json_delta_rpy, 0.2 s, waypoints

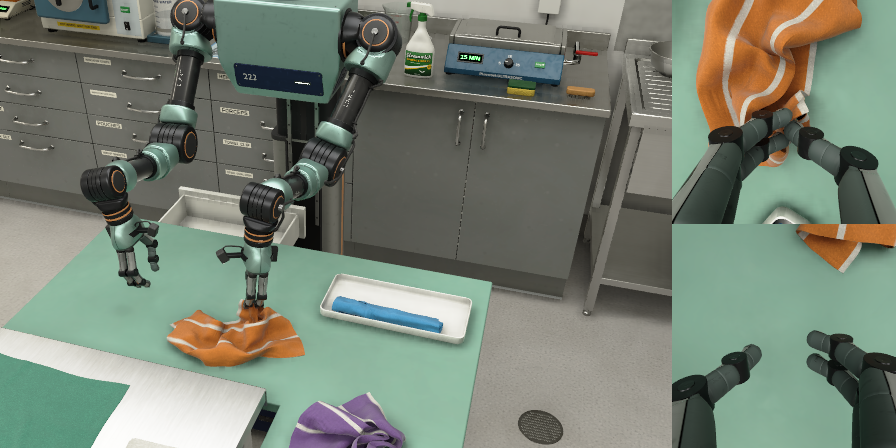R 586 -154 920, -5 26 -96, 100 0 -5, 40, tips 0 -29 146, 12 28 146, -12 28 147. L 612 106 921, 14 -9 -99, -85 -52 -7, 0, tips 0 9 144, 12 0 146, -12 -2 145. Base. Camera 1689 589 1884, -81 -23 -55, -28 96 1

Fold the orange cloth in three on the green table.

{"right": {"position": {"x": -0.1, "y": -0.3, "z": 0.0}, "thumb": {"thumb_x": 0.0, "thumb_y": -0.5, "thumb_z": -0.2}, "index": {"index_x": 0.0, "index_y": 0.1, "index_z": -0.1}, "middle": {"middle_x": 0.0, "middle_y": 0.2, "middle_z": -0.1}}, "left": {"position": {"x": 0.3, "y": -1.4, "z": 4.0}, "rotation": {"roll": 0.0, "pitch": -0.9, "yaw": -4.7}, "thumb": {"thumb_x": 0.0, "thumb_y": -22.1, "thumb_z": -12.7}, "index": {"index_x": 0.0, "index_y": 19.7, "index_z": -11.3}, "middle": {"middle_x": 0.0, "middle_y": 16.2, "middle_z": -9.1}}, "base": {"forward": -0.1, "left": -0.1, "turn_left": 0.0}}
